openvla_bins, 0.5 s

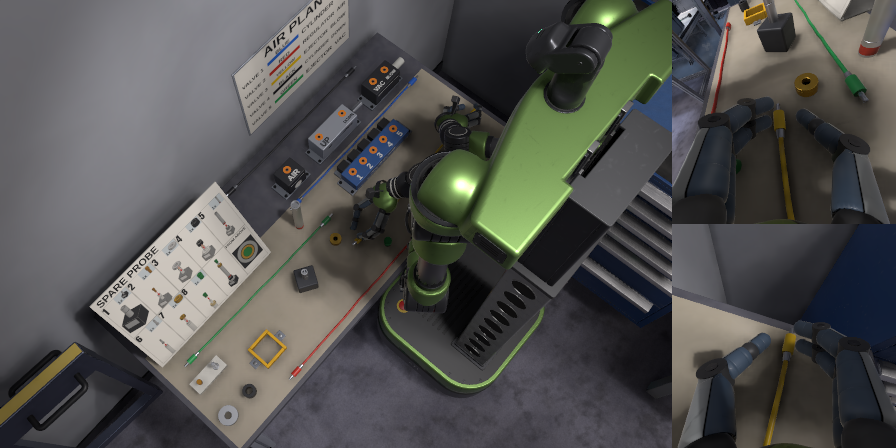R 390 -337 2073, 55 -46 69, 83 28 -48, 26, tips 0 -24 146, 12 19 146, -12 20 147. L 65 17 1947, -58 78 26, -54 -60 59, 25, tips 0 22 146, 12 -19 147, -12 -20 147. Base. Camera 1862, -2 -35 -94

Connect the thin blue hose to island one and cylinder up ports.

71 90 116 127 109 82 49 128 129 128 128 129 128 128 128 128 74 88 117 129 144 175 49 128 128 128 128 128 128 128 128 128 128 128 128
